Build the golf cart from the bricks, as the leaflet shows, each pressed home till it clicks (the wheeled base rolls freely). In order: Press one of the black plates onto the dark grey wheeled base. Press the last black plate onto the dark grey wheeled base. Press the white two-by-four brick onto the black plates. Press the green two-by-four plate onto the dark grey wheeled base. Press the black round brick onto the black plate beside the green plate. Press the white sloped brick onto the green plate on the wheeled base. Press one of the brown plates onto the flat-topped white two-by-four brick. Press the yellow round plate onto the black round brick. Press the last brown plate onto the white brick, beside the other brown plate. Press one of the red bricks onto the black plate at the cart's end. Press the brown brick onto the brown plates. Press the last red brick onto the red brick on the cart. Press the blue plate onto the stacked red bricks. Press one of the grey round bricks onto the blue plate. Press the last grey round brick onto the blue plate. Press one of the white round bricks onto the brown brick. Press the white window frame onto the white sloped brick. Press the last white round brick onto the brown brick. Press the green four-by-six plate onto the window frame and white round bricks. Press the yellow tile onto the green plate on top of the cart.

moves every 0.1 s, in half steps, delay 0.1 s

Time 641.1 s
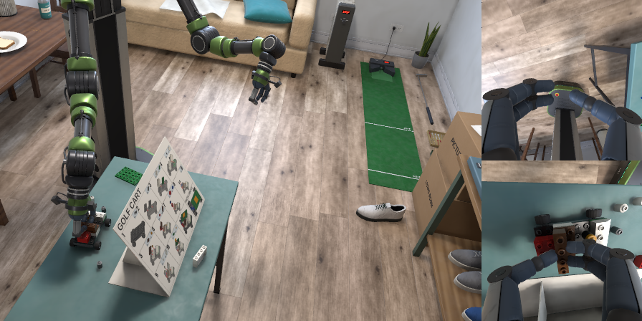C540 R402771470501599511509489599009t500487628i512513630m488513630e383699565 L540737619500600500448500415020t500519629i512482631m488482631e480702683

R499498502
R499502502
R499502502
R499502504
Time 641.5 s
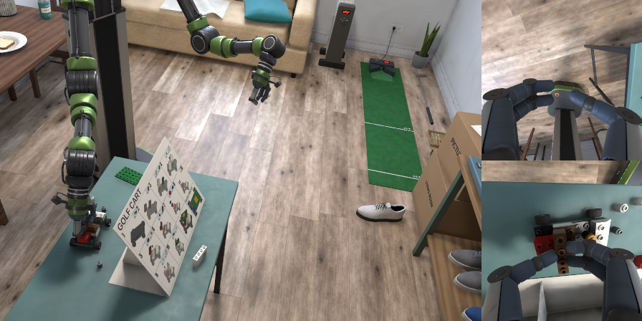C540 R402771470501599511509489599009t500487628i512513630m488513630e383699565 L540736620500600500448500415020t500519629i512482631m488482631e480702683

hold
hold
hold
hold
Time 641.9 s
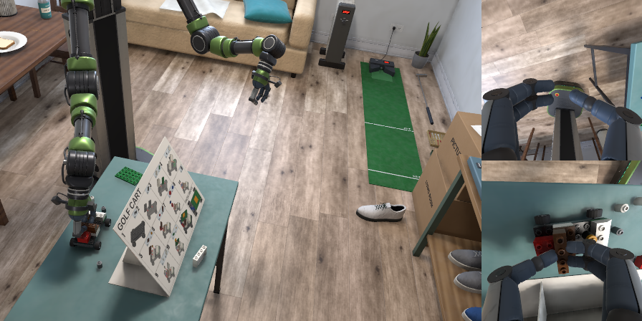C540 R402771470502599511509489599009t500487628i512513630m488513630e383699565 L540736620500600500448500415020t500519629i512482631m488482631e480702683

hold
R499504504
R500510504
R500514506
R499520508
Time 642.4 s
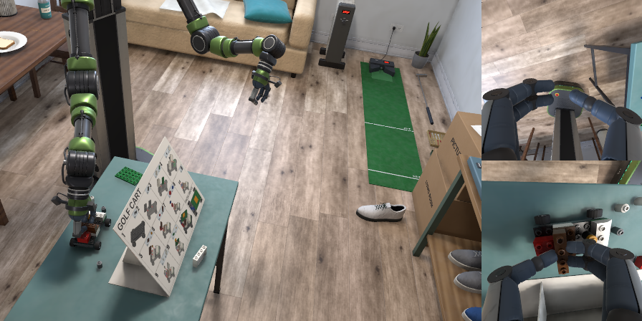C540 R402771470502599511509489599009t500487628i512513630m488513629e383699565 L540736620500600500448500415020t500519629i512482631m488482631e480702683

R499522508
R497518507
hold
R497518507t500515493i500484490
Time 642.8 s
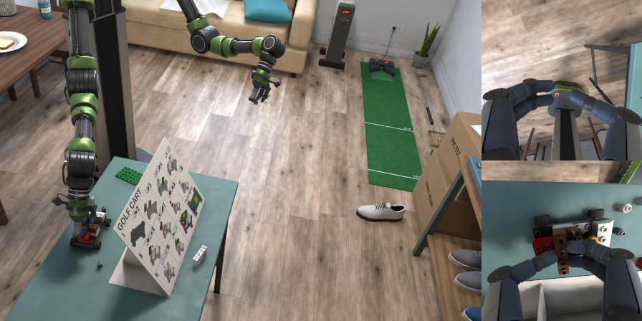C540 R402772470502599510509490599009t500487628i512513630m488513629e383699565 L540736620500600500448500415020t500519629i512482631m488482631e480702683

hold
hold
hold
Rt500518487i500485492m500486493
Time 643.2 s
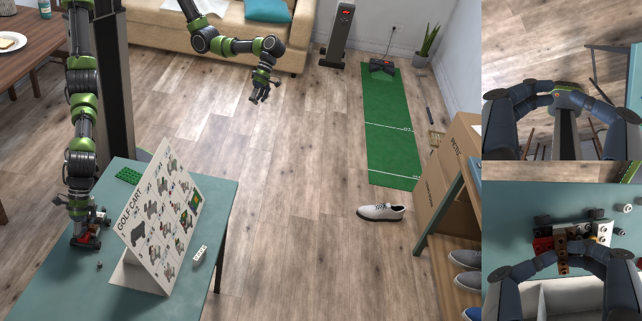C540 R402772470502599510509490599009t500487628i512513629m488513629e383699565 L540737620500600500448500415020t500519629i512482631m488482631e480702683

R497512507t500509495i500492497m500492497
R499504504t500500501i500499500m500499500
R499496502t500498501i500501500m500501500
R499494502t500497501i500502500m500502500
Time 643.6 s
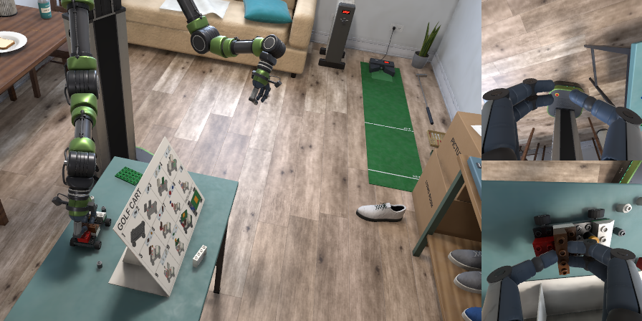C540 R402773470502599510509490599009t500487627i512514630m488514629e383699565 L540737620500600500448500415020t500519629i512482631m488482631e480702683

R499494502t500497500i500502500m500502500
R499492502
R500480500t500498500
R501462498500504500500i500501500m500501500
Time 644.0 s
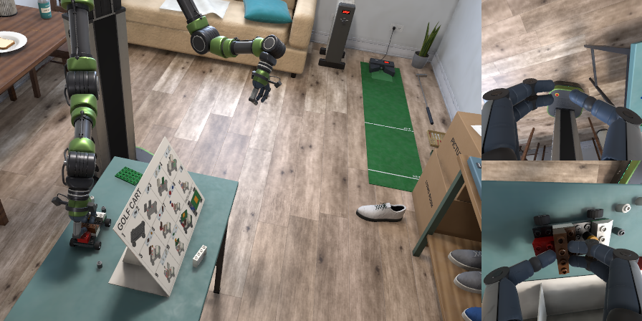C540 R402772470501599511509489599016t500483628i512516630m488516630e383699565 L540736619500600500448500415020t500519629i512482631m488482631e480702683

R497454492497526501500t500498501i500502500
R490462488496560500500m500501500
R476476502496590500500m500501501
R456486531494608500500t500499501
